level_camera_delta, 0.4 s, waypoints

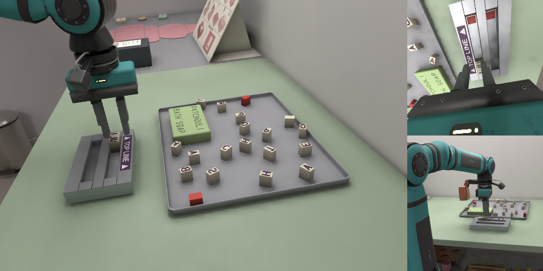R -189 282 502, 0 100 0, -98 0 -20, 26. Camera 349, -4 52 85, 100 8 0

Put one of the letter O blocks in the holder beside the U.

R656493530500462500500
